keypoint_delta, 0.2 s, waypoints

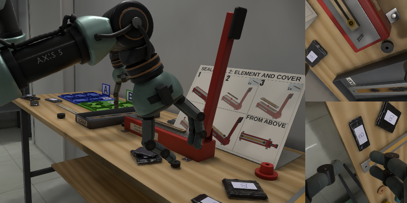R 61 176 465, 45 88 14, 81 -47 35, 36, tips 0 -27 146, 12 26 147, -12 26 147. L -66 204 1046, 35 91 21, -94 35 1, 126, tips 0 75 146, 12 -74 147, -12 -74 147. Base. Camera 324, 1 19 98, 100 -4 0

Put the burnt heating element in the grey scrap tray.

R501499500501499502494504499t500500500i500500501m500500501 L501500498502501499501498504t500497501i500502501m500502501 B500500500
